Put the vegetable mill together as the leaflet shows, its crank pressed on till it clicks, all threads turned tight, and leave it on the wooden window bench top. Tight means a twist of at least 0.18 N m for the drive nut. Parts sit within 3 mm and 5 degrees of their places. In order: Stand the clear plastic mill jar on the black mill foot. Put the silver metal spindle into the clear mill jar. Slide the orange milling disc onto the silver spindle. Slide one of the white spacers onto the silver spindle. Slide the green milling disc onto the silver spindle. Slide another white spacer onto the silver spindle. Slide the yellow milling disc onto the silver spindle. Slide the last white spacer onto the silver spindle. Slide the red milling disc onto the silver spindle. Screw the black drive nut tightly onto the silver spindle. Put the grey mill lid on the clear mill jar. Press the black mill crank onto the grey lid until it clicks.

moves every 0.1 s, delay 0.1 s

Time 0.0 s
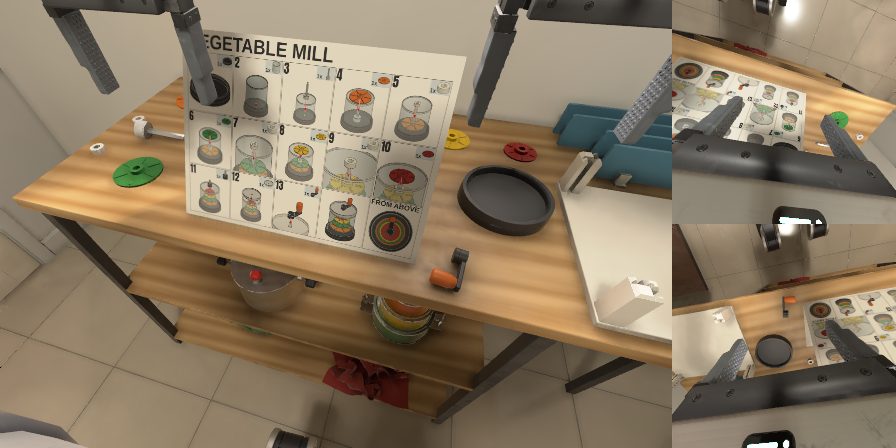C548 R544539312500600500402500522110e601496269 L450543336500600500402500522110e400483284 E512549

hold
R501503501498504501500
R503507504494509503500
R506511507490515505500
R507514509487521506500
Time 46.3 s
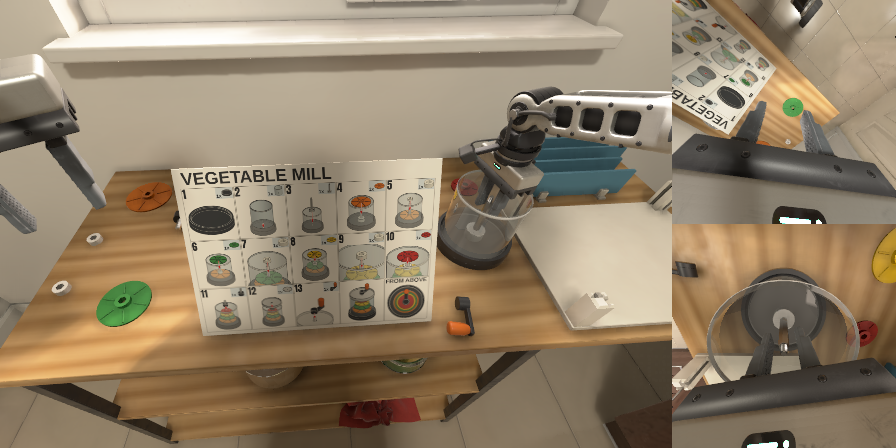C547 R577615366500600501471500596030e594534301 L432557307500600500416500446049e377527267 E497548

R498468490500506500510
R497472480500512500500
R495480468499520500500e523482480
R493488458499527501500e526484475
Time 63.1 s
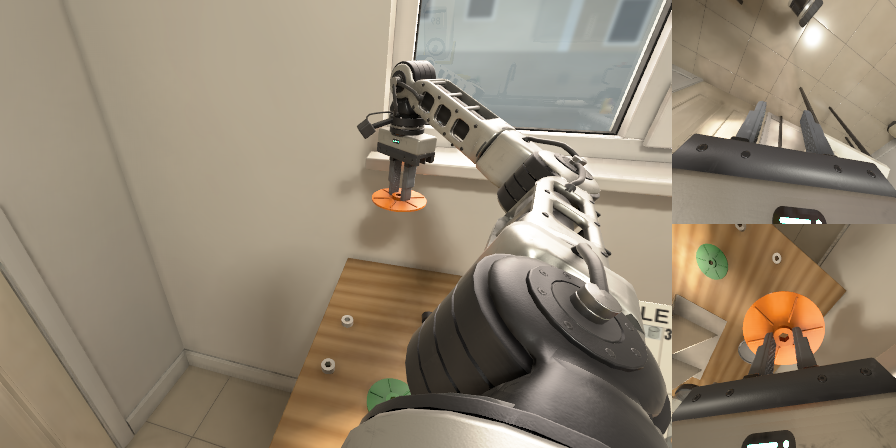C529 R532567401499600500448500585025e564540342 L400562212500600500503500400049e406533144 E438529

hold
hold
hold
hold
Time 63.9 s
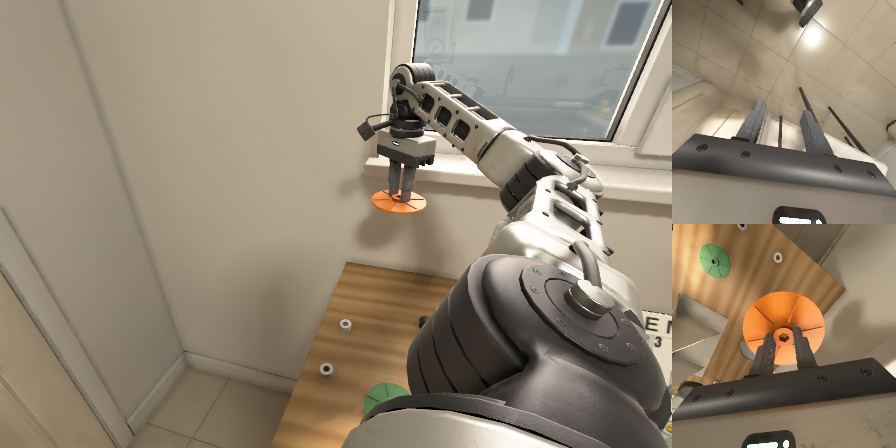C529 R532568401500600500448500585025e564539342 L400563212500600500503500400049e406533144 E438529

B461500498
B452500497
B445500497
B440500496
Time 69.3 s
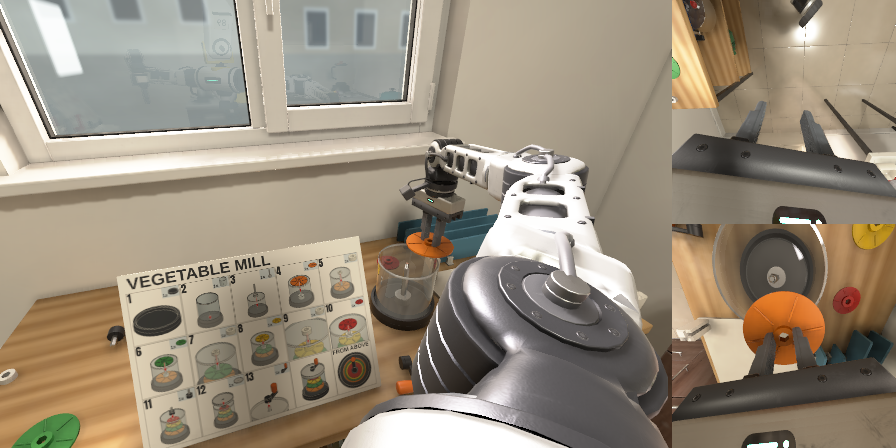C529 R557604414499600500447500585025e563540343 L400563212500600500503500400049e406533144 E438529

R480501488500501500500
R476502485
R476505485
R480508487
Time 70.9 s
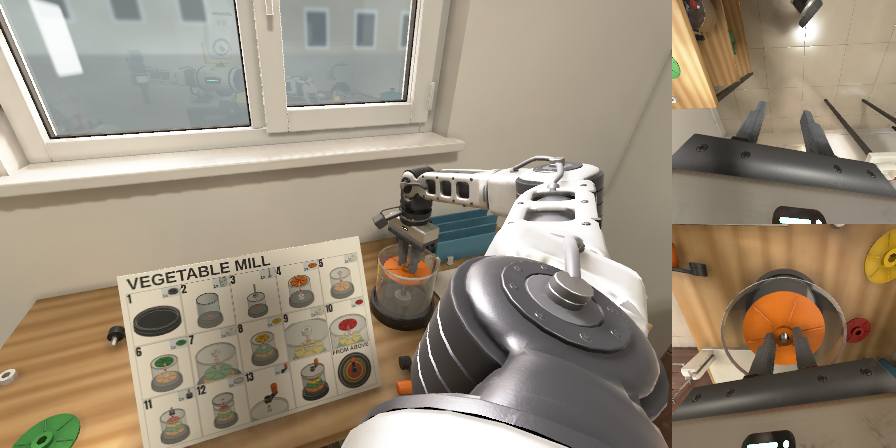C529 R542616404499600499448500586025e567541340 L400563212500600500503500400049e406533144 E438529

hold
hold
R500504500
R500509500
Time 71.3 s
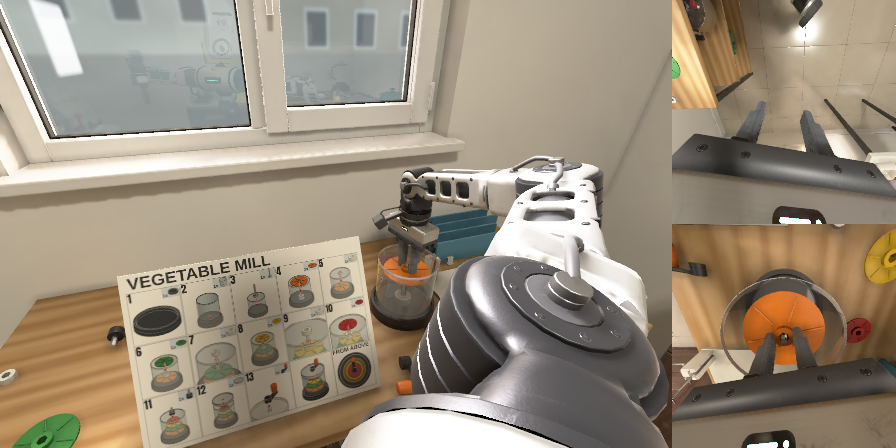C529 R542616404499600499448500586025e567541340 L400563212500600500503500400049e406533144 E438529

R500514500
R500518500
R500519500
R500520500
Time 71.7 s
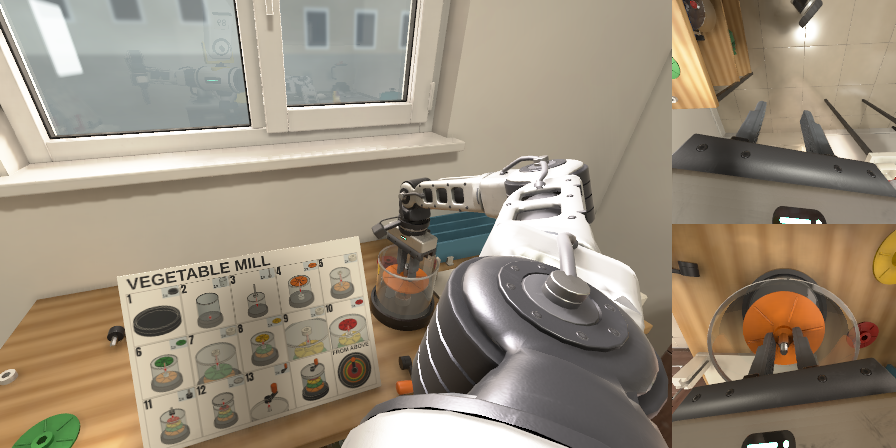C529 R542623404500600499448500585025e565541341 L400563212500600500503500400049e406533144 E438529

R501519500
R500517501
R500513500
R500509500
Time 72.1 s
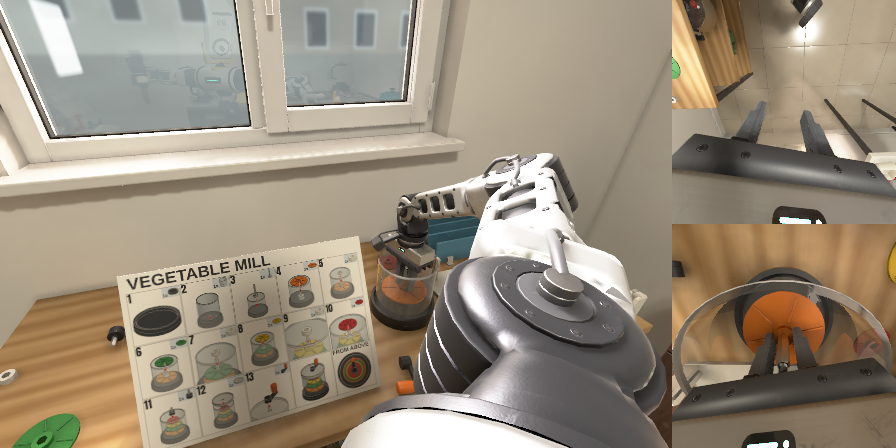C529 R542631404499600499448500586025e560541344 L400563212500600500503500400049e406533144 E438529

R500505500
R500502500
hold
hold
R500500500500500500513
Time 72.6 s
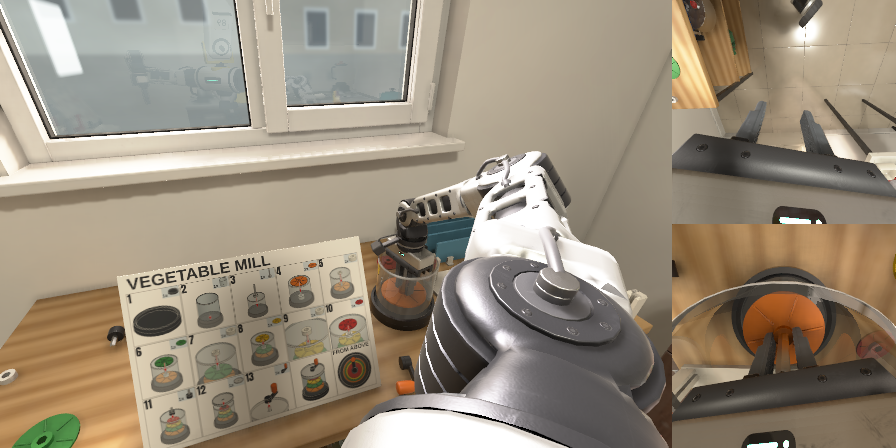C529 R542633404499600500448500586025e559541345 L400563212500600500503500400049e406533144 E438529

hold
hold
hold
R500496500
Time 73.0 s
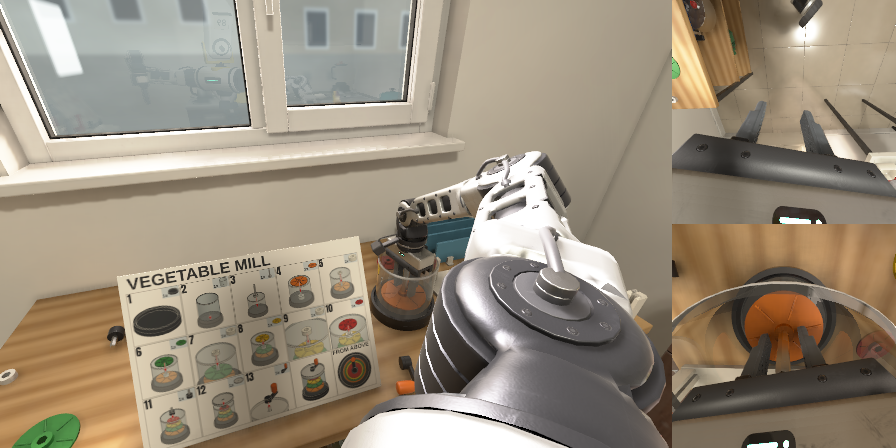C529 R542633404499600500448500586038e559541345 L400563212500600500503500400049e406533144 E438529

R500488500
R500477500
R500469500
R499464500
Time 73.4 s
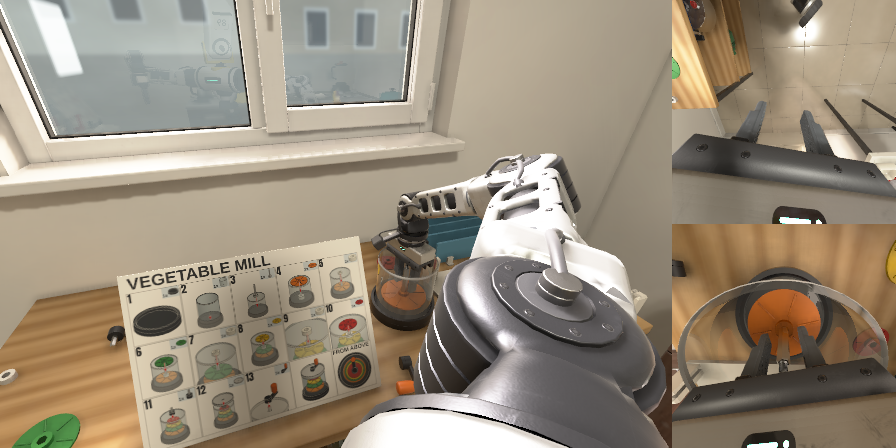C529 R542628404499600500448500585038e562541343 L400563212500600500503500400049e406533144 E438529

R499460499
R496459498500503500503
R491459496500506500500
R484460493500509500500
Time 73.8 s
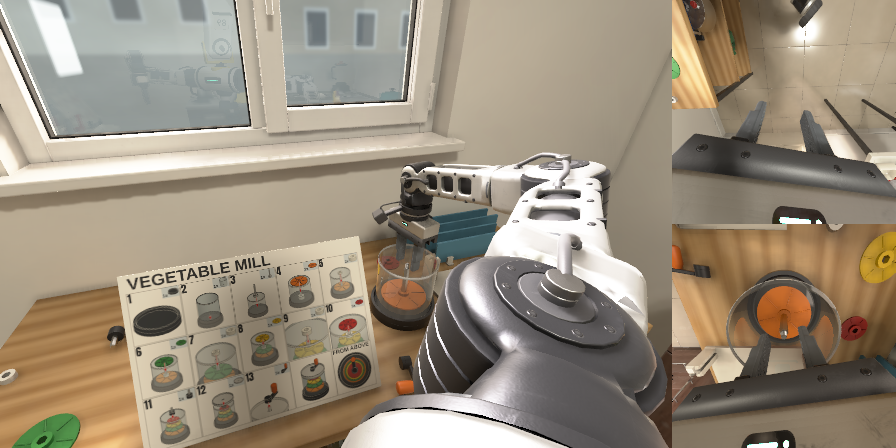C529 R542613404499600500449500586039e568540339 L400563212500600500503500400049e406533144 E438529

R477461490499512499500
R472462488499515499500
R469462487500517500500
R471464487500516500500
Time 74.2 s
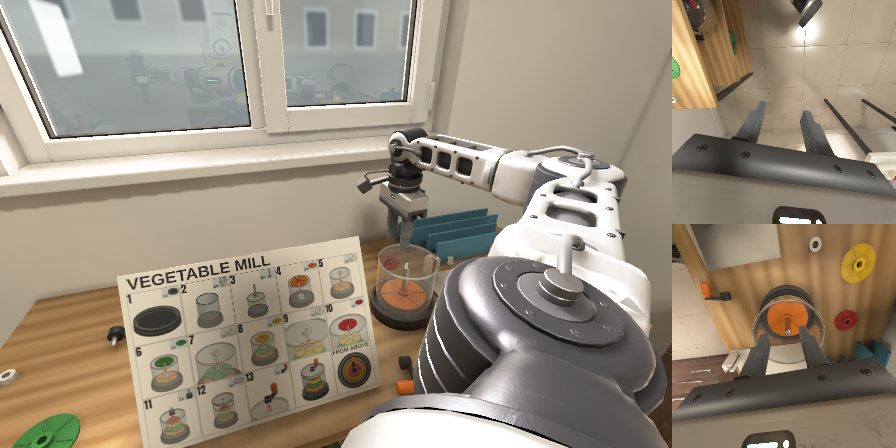C529 R532593400500600500466500594041e569539338 L400563212500600500503500400049e406533144 E438529

R473467488500514500500
R478474490500512500500
R484481493500509500500
R491489496500506500500
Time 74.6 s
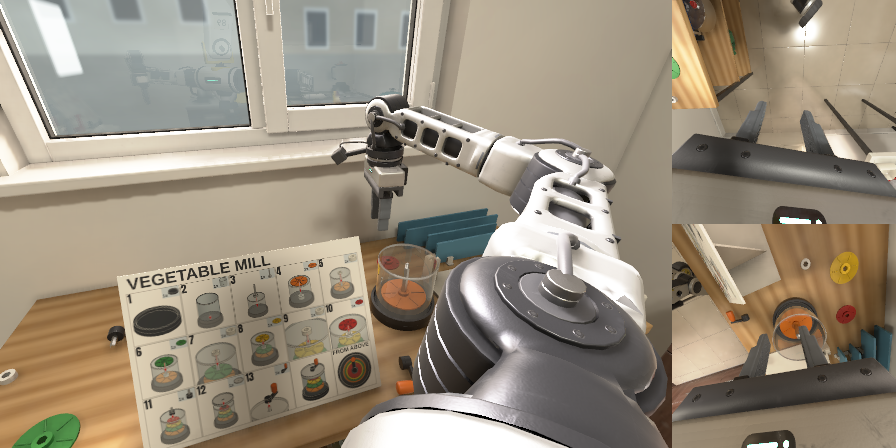C529 R520579395500600500487500599041e566538341 L400563212500600500503500400049e406533144 E438529

R496495499
R499499500
hold
hold
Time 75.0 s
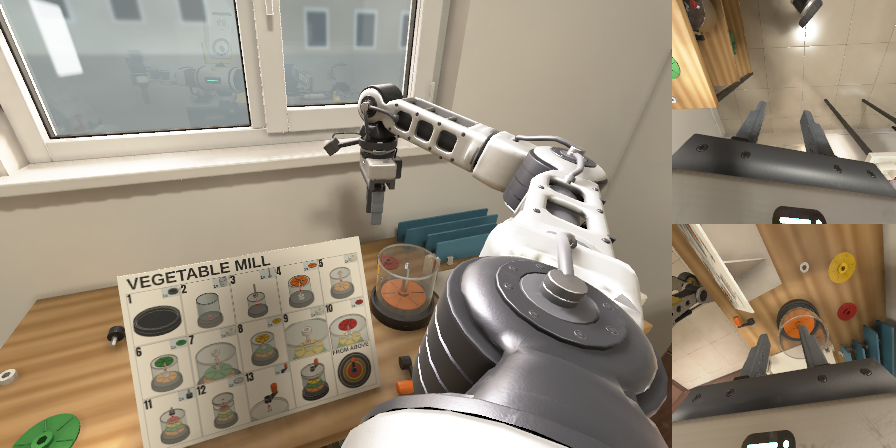C529 R518576394500600500492500600041e565538341 L400563212500600500503500400049e406533144 E438529

B502500504
B508500513
B517500527
R497501501 L498501500 B526501541
B533502554
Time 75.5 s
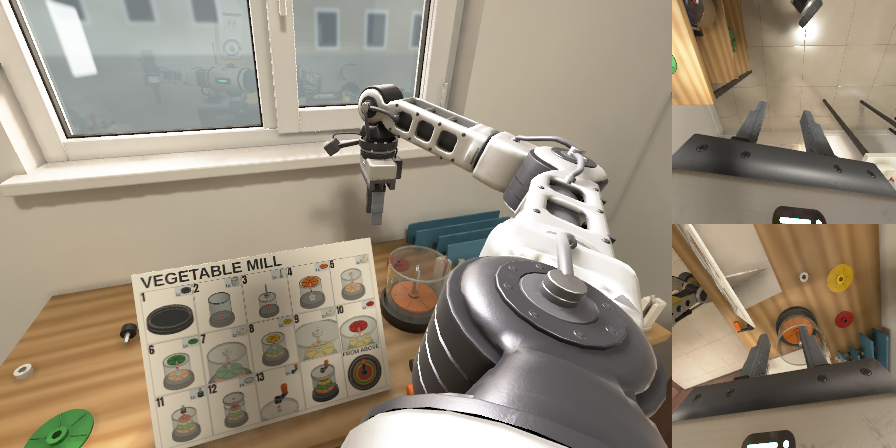C529 R518576394500600500492499600041e564538342 L400563212500600500503500400049e405533144 E438529

R497500500 L499501499 B538502563
B542503569
B545503572
B545503572
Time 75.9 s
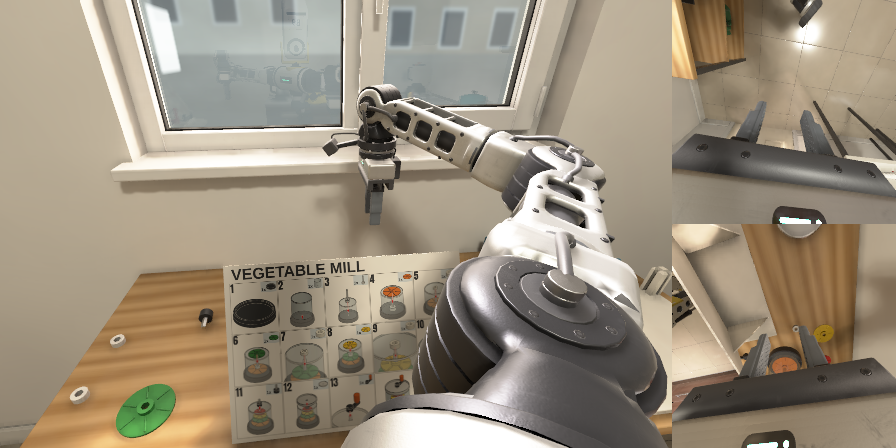C529 R517576394500600500492500600041e564538342 L400563211500600500503500400049e406533144 E438529

B542503569
B538502563
B533502554
B527501544
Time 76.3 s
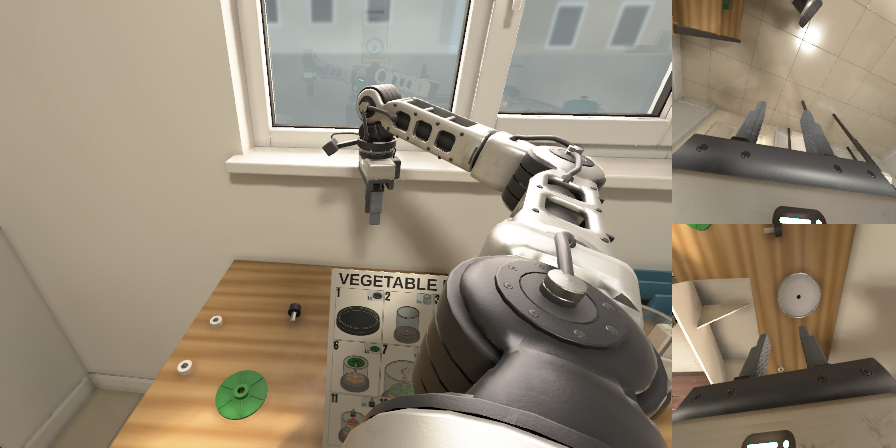C529 R518576394500600500492500600041e565538342 L400563211500600500503500400049e406533144 E438529

B519501531
R502499499 L501499500 B509500516
R504499499
hold
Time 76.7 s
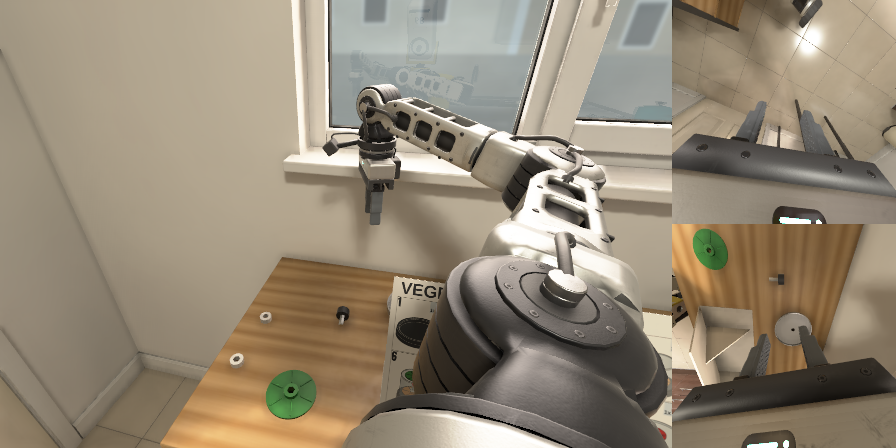C529 R518576394501600500492500600041e565538341 L400563212500600500503500400049e407533144 E438529

hold
L499501501
hold
hold
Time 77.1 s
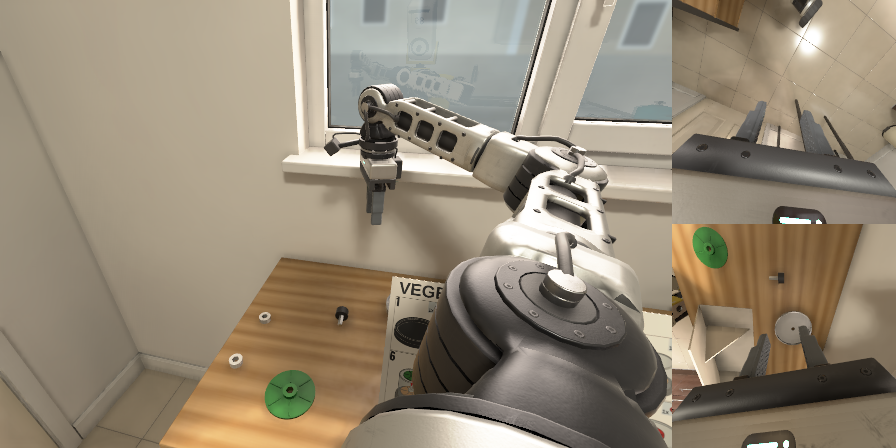C529 R518576394500600500492500600041e565538341 L400563212500600500503500400049e406533144 E438529

hold
R492506496
R483513493
R474520489
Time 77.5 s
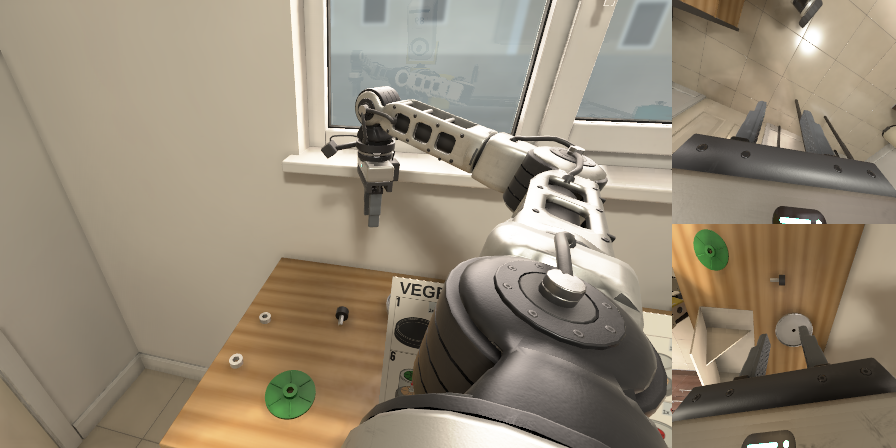C529 R516578393500600501492499600041e565538341 L400563212500600500503500400049e406533144 E438529

R468525487
R465528485
R463529484
R461530483
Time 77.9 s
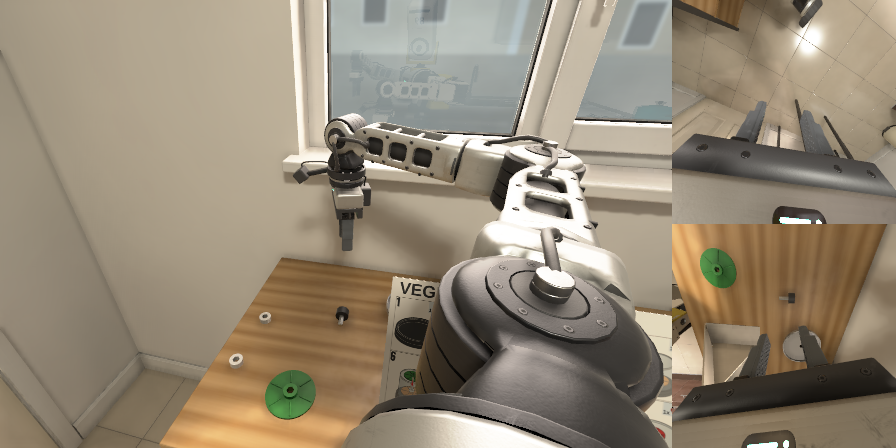C529 R504587388500600500492500600041e561537344 L400563212500600500503500400049e406533144 E438529

R461530483
R462530483
R461530484
R461530484
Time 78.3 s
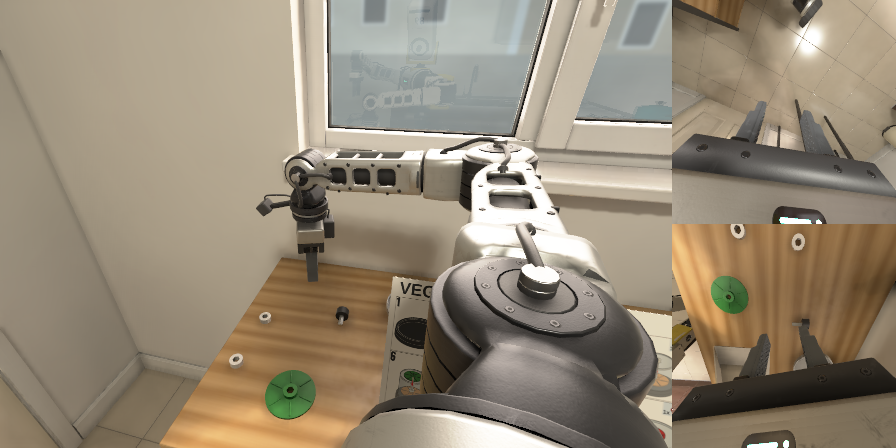C529 R487600381500600500492500600041e551538349 L400563212500600500503500400049e406533144 E438529

R461529484
R462530483
R462530483e464508506
R462530483e462509504
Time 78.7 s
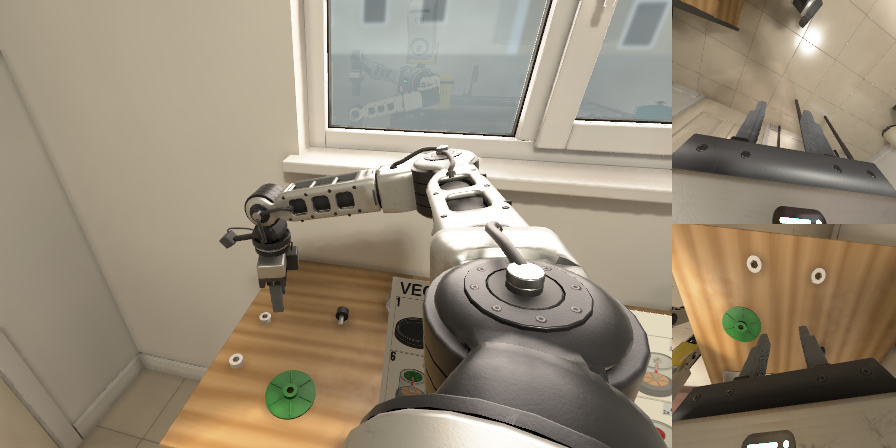C529 R468616372500600500492500600041e537541353 L400563212500600500503500400049e406533144 E438529

R462529484e460510502
R465527485
R468523487
R477518490
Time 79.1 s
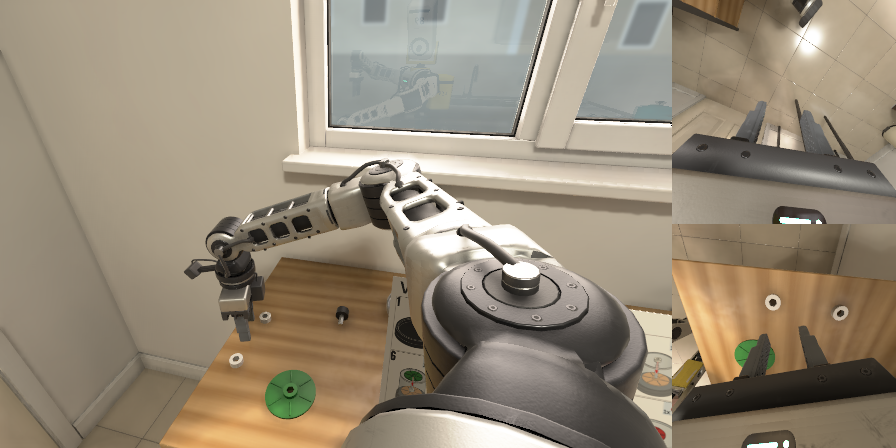C529 R453626366500600500492500600041e520545354 L400563212500600500503500400049e406533144 E438529

R484512493
R492506497
hold
hold
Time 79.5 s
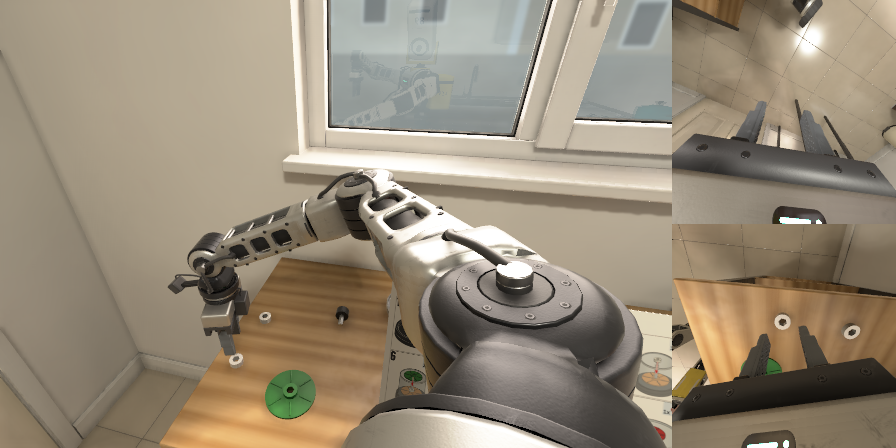C529 R446632363500600500492500600041e511549353 L400563212500600500503500400049e406533144 E438529

hold
hold
R500506500
R500513499500499500500
R500519498
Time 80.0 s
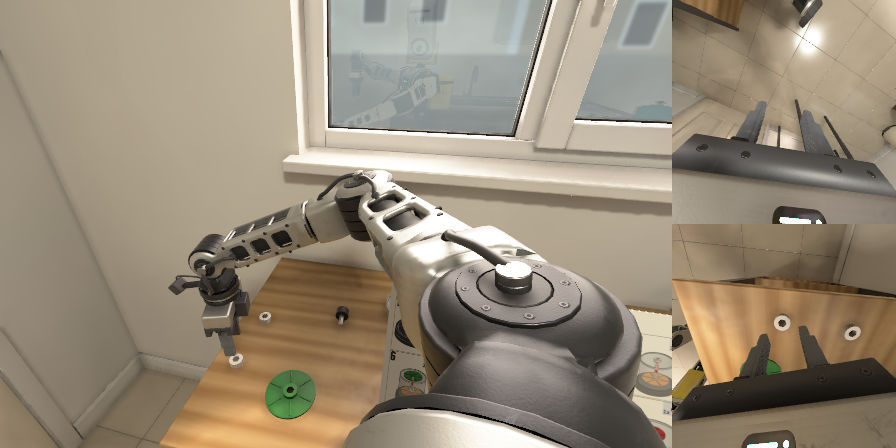C529 R446633363500600500492500600041e511549353 L400563212500600500503500400049e406533144 E438529

R499521498500499500500
R499521499500499500500
R500519499
R501515500
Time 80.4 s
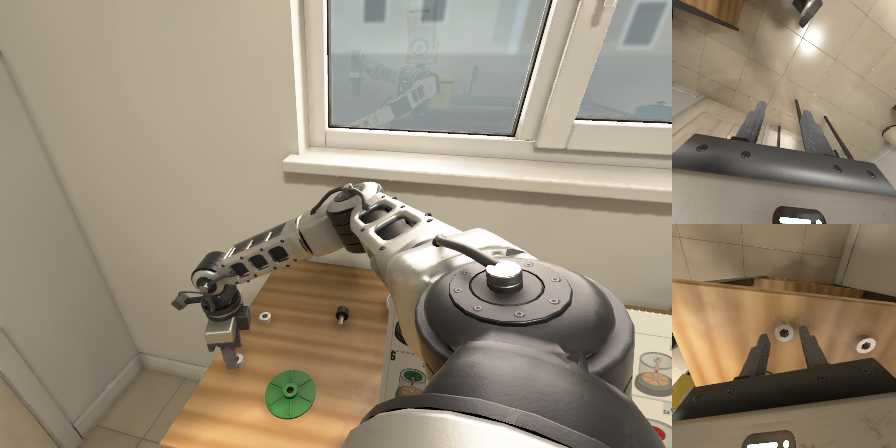C529 R445642363500600500490500600041e508553352 L400563212500600500503500400049e406533144 E438529

R500509500
R500505500
hold
R500501500
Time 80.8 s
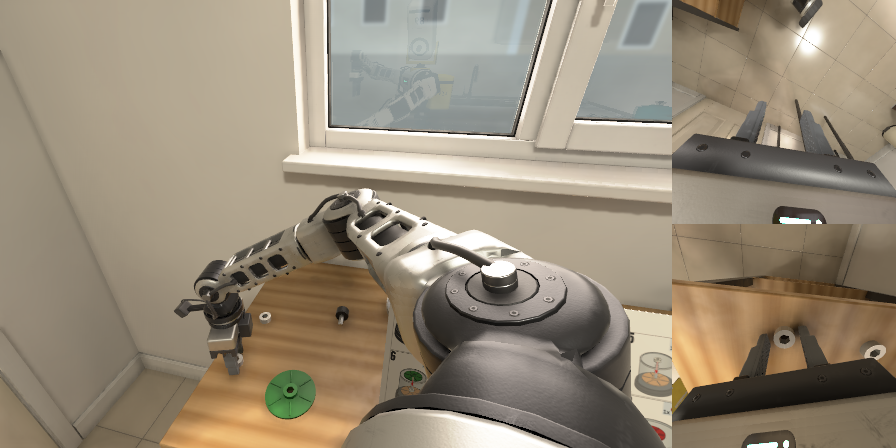C529 R446647363500600500490500600041e507556351 L400563212500600500503500400049e406533144 E438529

R499500500500500500460
hold
hold
hold
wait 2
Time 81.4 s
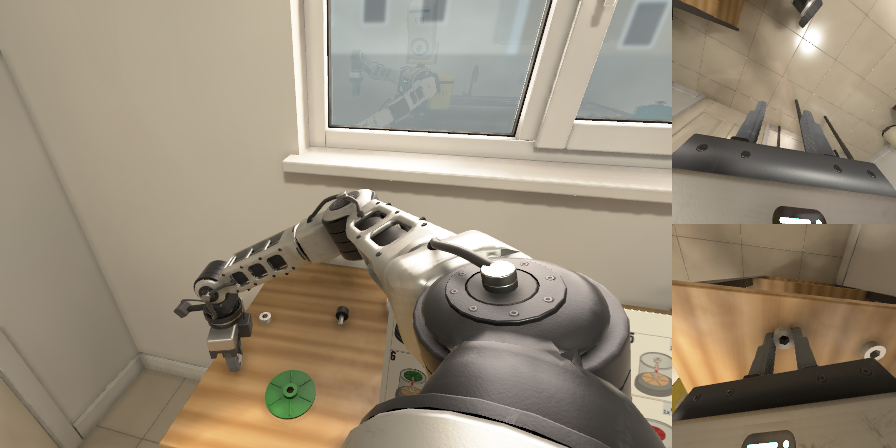C529 R445647363500600500490500600025e507556351 L400563212500600500503500400049e406533144 E438529

R505494502
R510487504500501500500
R518480508500502500500
R525476511500503500500
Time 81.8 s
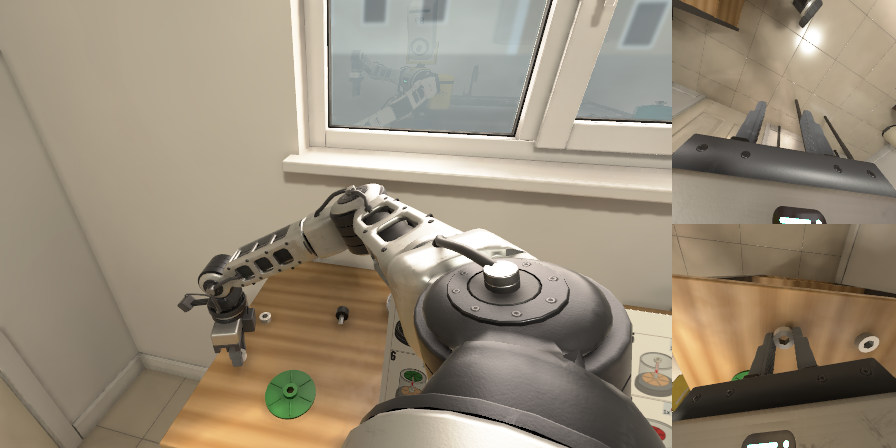C529 R448643364500600500491500600025e510554352 L400563212500600500503500400049e406533144 E438529

R532473514500504500500
R537473515500505500500
R539472516500505500500
R540472517499505499500
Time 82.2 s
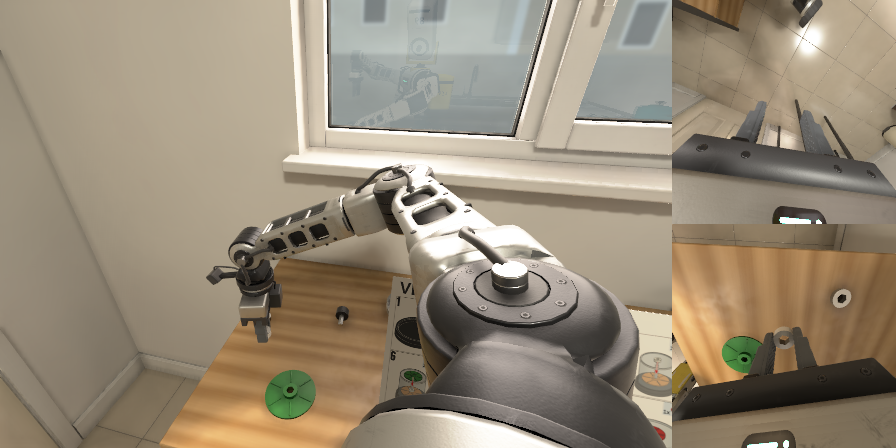C529 R463631370500600501497499600025e525547354 L400563212500600500503500400049e406533144 E438529

R539472517499505499500
R539472517500505500500
R539472517500505500500
R540472517500505500500
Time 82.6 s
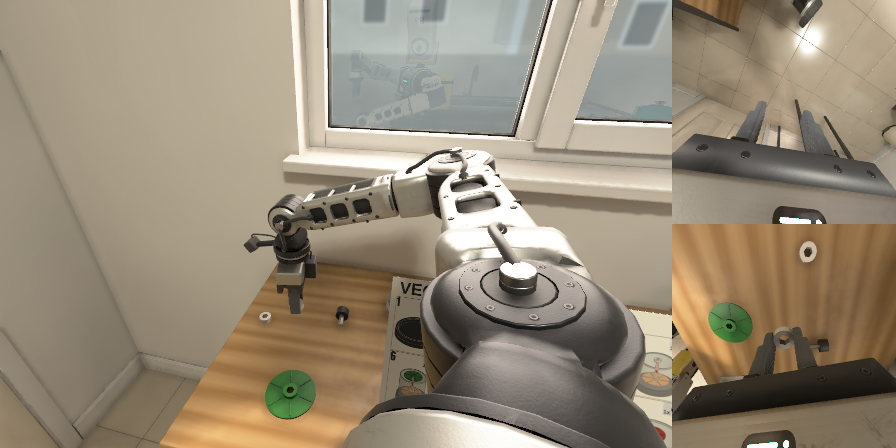C529 R480618377500600501505500600025e542541352 L400563212500600500503500400049e406533144 E438529

R539472517500505500500
R539472516500505499500
R539472517500505499500
R539472517500505500500
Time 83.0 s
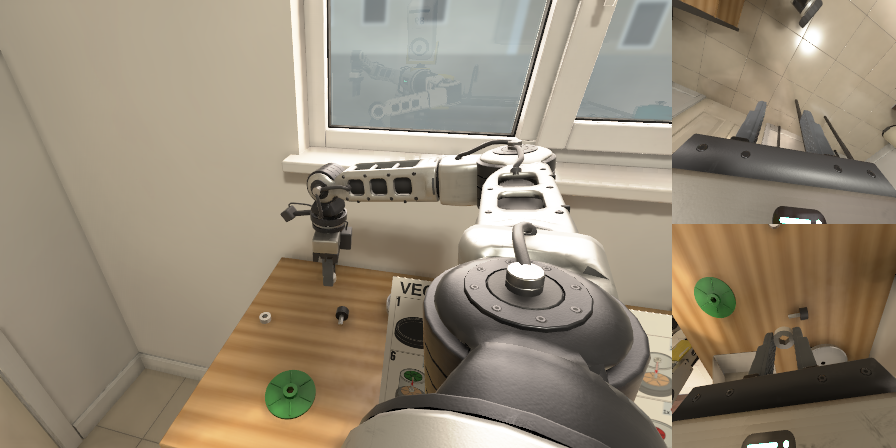C529 R497606384500600501512499599025e556538347 L400563212500600500503500400049e406533144 E438529

R539473517500505500500
R538473516500505500500e517500490
R535475515500505500500e513501492
R531478514500504500500e510501493
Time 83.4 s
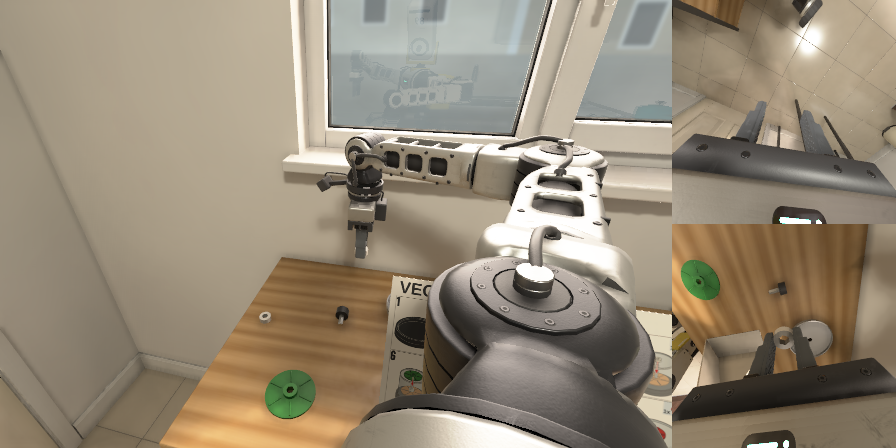C529 R514594392499600500520500598025e565536341 L400563212500600500503500400049e406533144 E438529

R524483511500503499500e506501496
R516489507500502499500
R508494503
hold
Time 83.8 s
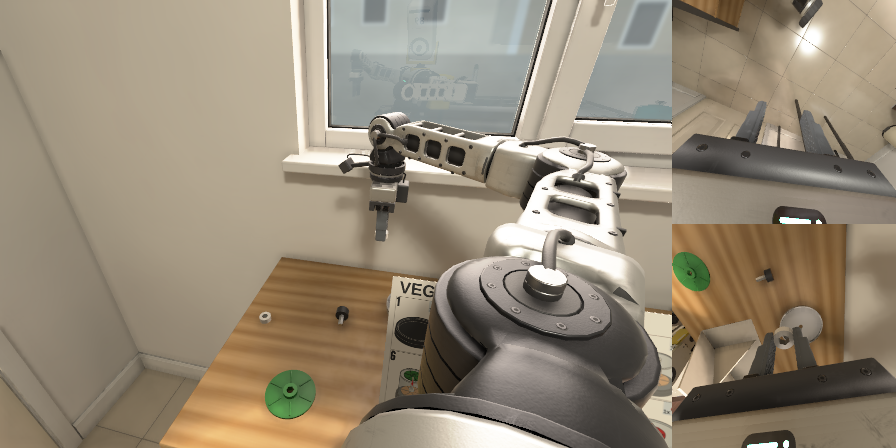C529 R524587396500600500524500597025e568537339 L400563212500600500503500400049e406533144 E438529

R500500500
hold
B500500499
B500500494
B500500484
B500500473
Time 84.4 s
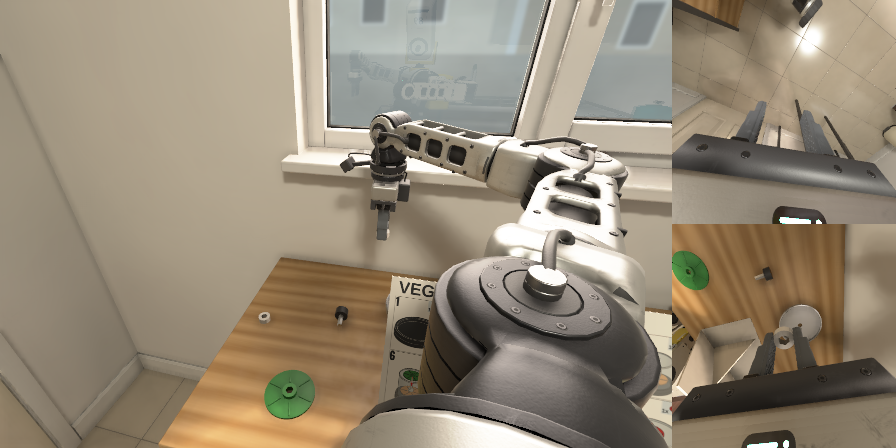C529 R524587396500600500524500597025e568537339 L400563212500600500503500400049e406533144 E438529

R502500500 L500500501 B500500462
B500500451
L500500501 B500500442
B500500436
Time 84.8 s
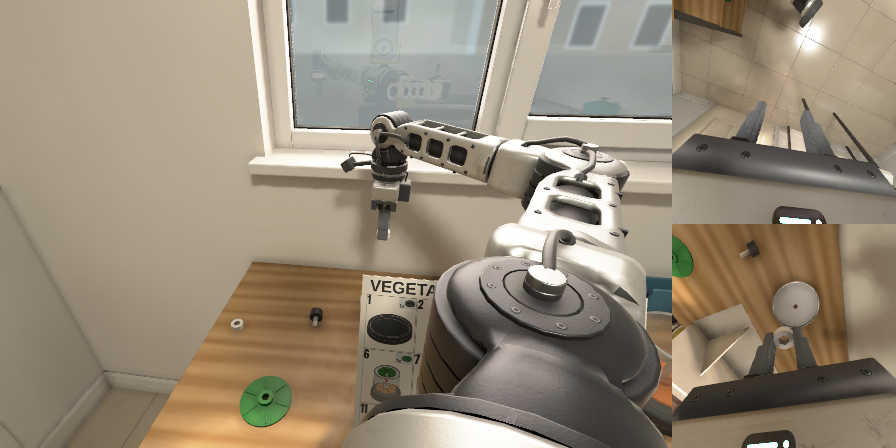C529 R524587396500600500524500597025e569537339 L400563212500600500503500400049e406533144 E438529

R501500500 B500500430
R501500500 B500500425
B500500423
R500500500500501500500 B500500422
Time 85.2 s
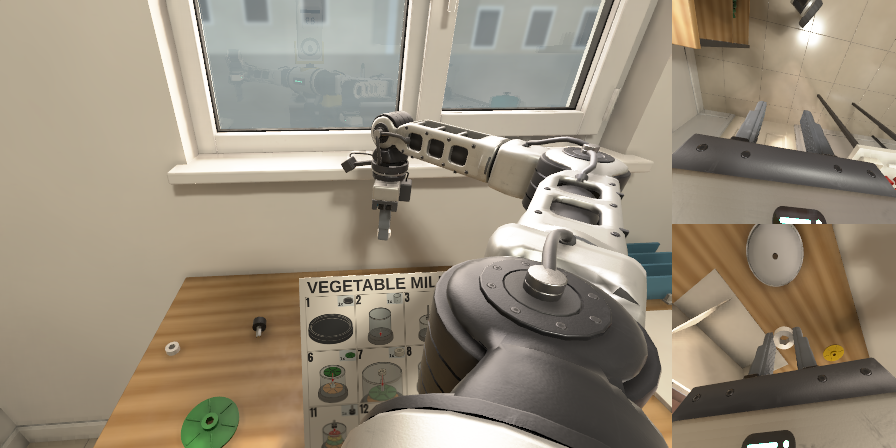C529 R525587396500600500524500597025e569537338 L400563212500600500503500400049e406533144 E438529

R500500500 B500500423
B500500426
B500500430
B500500436
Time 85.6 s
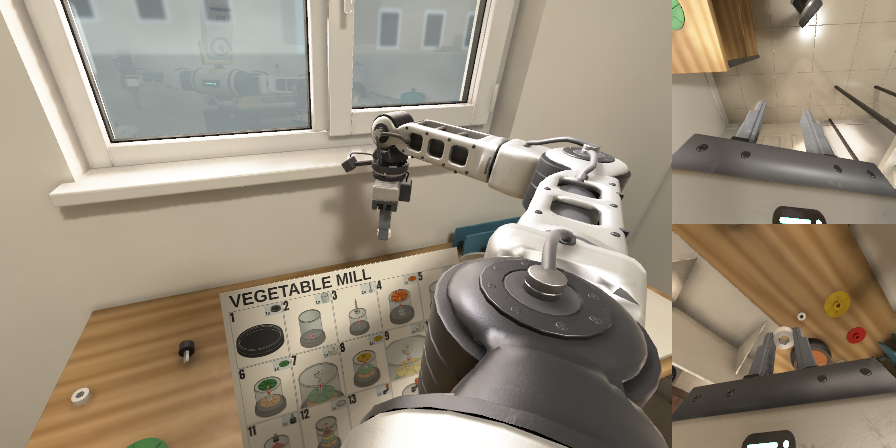C529 R525587396500600500525500597025e569537338 L400563212500600500503500400049e406533144 E438529

B500500443
R499500500 B500500452
B500500462
R499500500 B500500473
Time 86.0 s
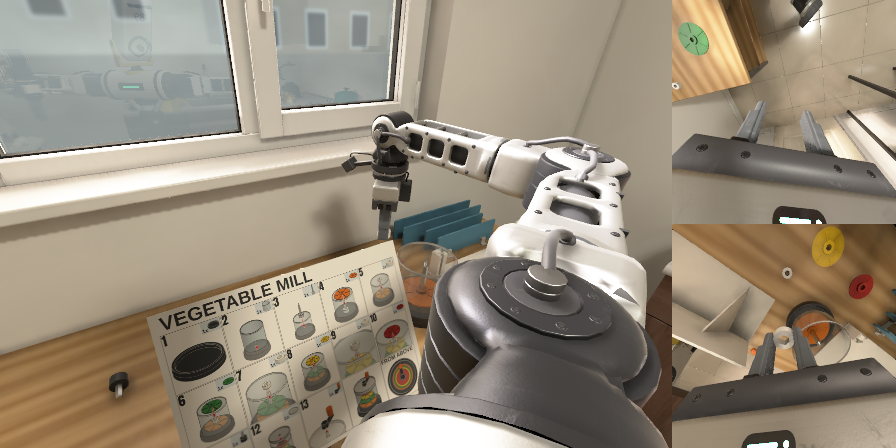C529 R524587396500600500525500597025e569537338 L400563212500600500503500400049e406533144 E438529

R499500500 L500500499 B500500484
R498500500500499500500
L500500499
hold
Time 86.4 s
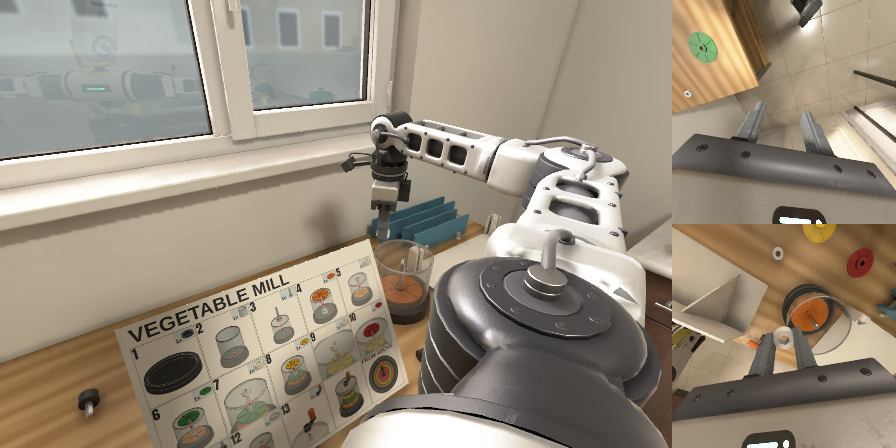C529 R524587396500600500524500597025e568537339 L400563212500600500503500400049e406533144 E438529

hold
R507505503
R515510507
R521515510
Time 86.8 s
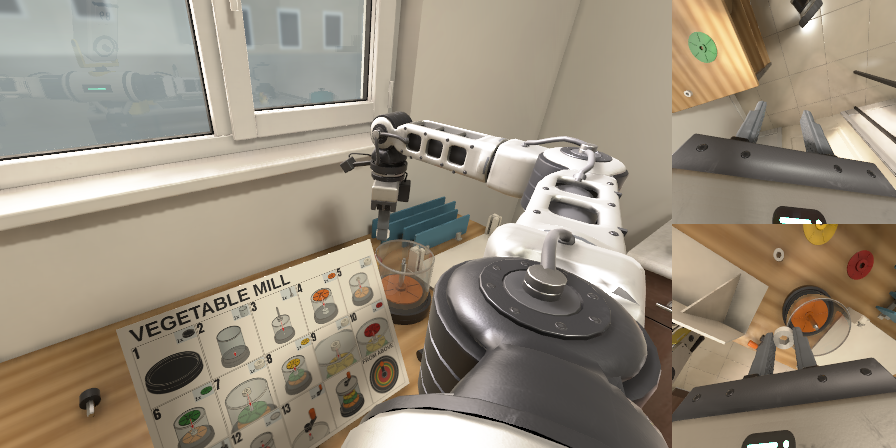C529 R524587396500600500524500597025e569537339 L400563212500600500503500400049e406533144 E438529

R526519511
R530521513
R532522515
R530521514
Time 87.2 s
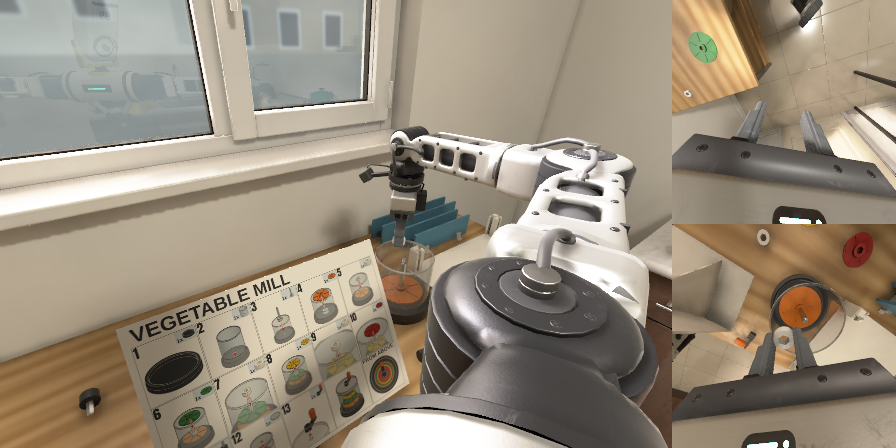C529 R536596401500600500524500597025e570536337 L400563212500600500503500400049e406533144 E438529

R525518512
R519513508
R513509506
R506505503
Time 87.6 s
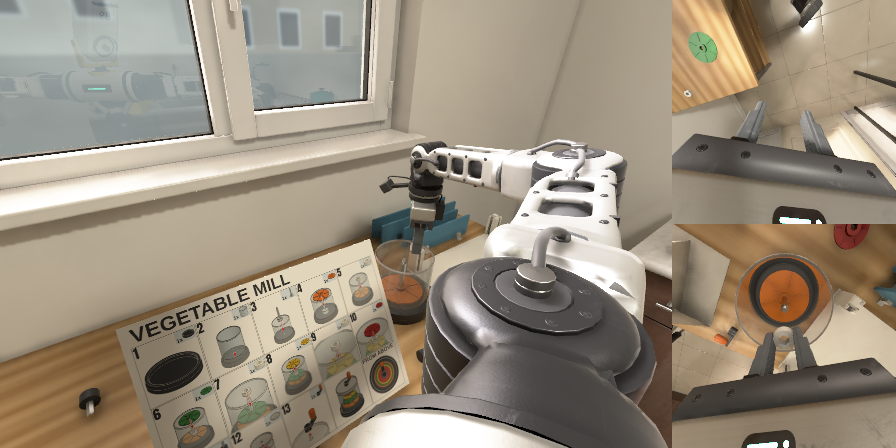C529 R546603406500600500524500597025e569537338 L400563212500600500503500400049e406533144 E438529

R502502501500499500500
hold
hold
R492501502500501500500
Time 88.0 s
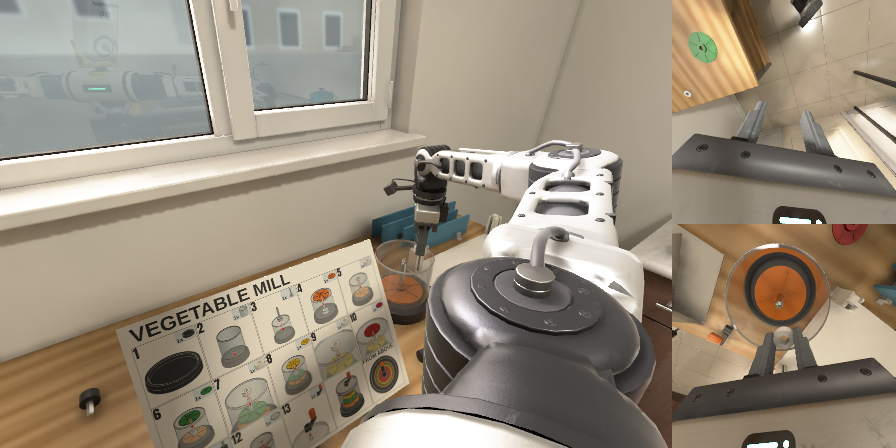C529 R549605407500600500523500597025e569537339 L400563212500600500503500400049e406533144 E438529

R484504504500502500500
R482509504500502499500
R484514504500502500500
R491516503
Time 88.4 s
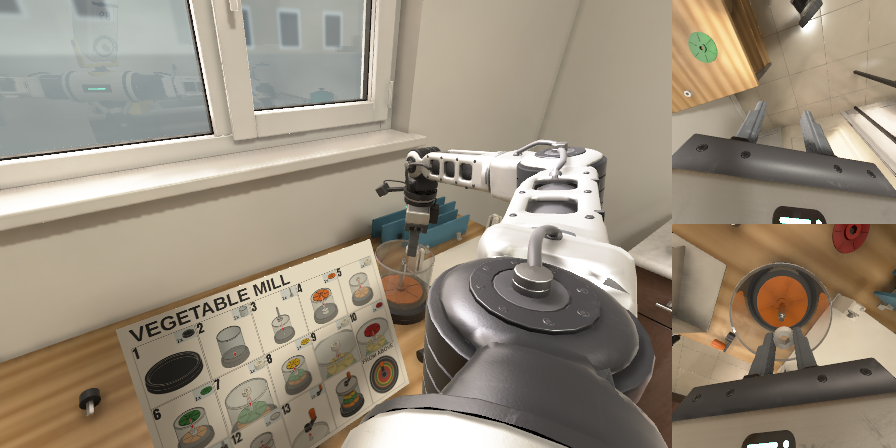C529 R543607408500600500525500597025e566537341 L400563212500600500503500400049e406533144 E438529

R497517501
R499515500
R500512500
R500510500
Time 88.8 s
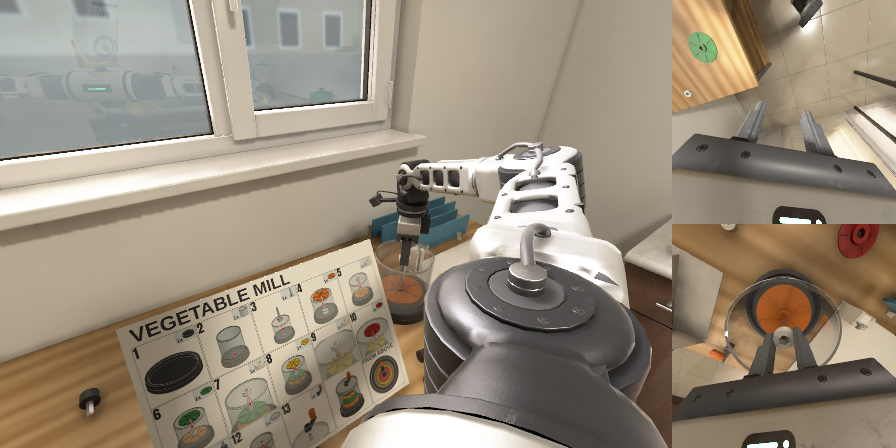C529 R541614409500600500526500597025e562538343 L400563212500600500503500400049e406533144 E438529

R500507500
R500504500
R500502500
hold
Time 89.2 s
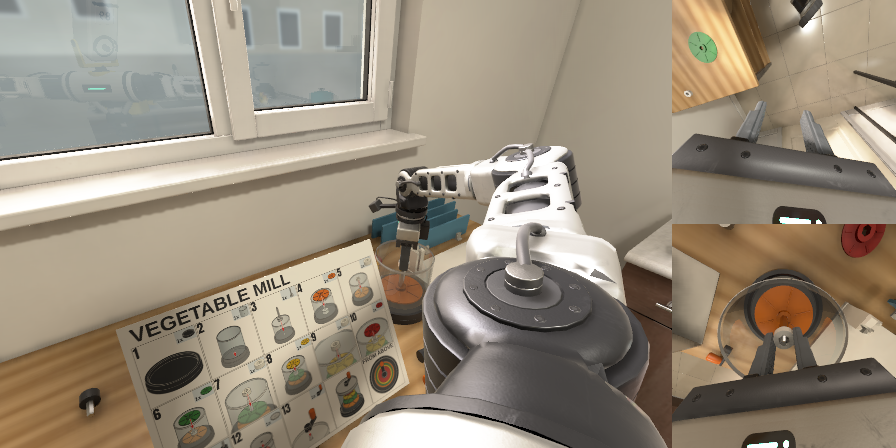C529 R541617409500600500526500597025e561538344 L400563212500600500503500400049e406533144 E438529

hold
hold
R500505500
R500512500
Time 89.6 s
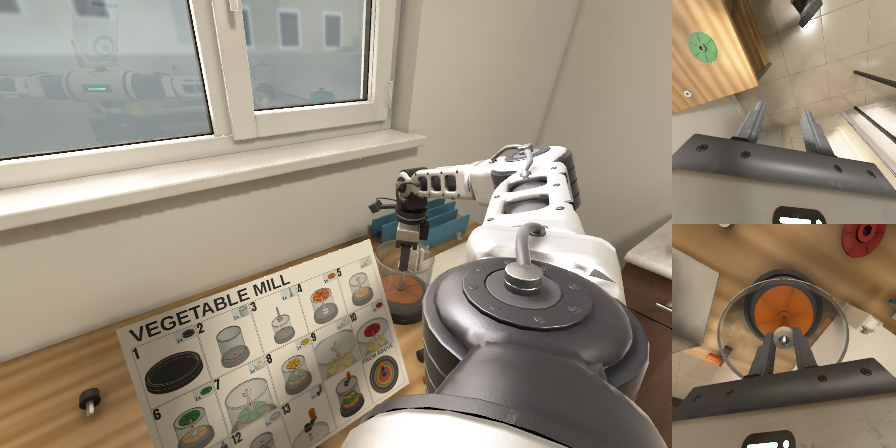C529 R541618409500600500526500597025e561538344 L400563212500600500503500400049e406533144 E438529

R501518500
R500522500
R500523500
R500522500
